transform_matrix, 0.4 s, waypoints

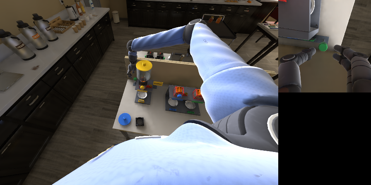R 853 -162 162, 8 -3 -100, 34 94 0, 56, tips 0 -40 176, 15 38 178, -15 38 178. Base. Head -15 56. Camera 128 -24 929, 54 -14 -83, -26 -97 0
matrix: -0.939 0.335 0.075 0.853 0.334 0.942 -0.027 -0.162 -0.080 0.000 -0.997 0.162; gripper: 0.056; thumb: 0.000 -0.040 0.176; index: 0.015 0.038 0.178; middle: -0.015 0.038 0.178
base: 0.000 0.000 0.000
head: -0.260 0.977

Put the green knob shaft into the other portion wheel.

matrix: -0.938 0.336 0.081 0.858 0.335 0.942 -0.027 -0.173 -0.086 0.002 -0.996 0.149; thumb: 0.000 -0.041 0.176; middle: -0.015 0.039 0.178
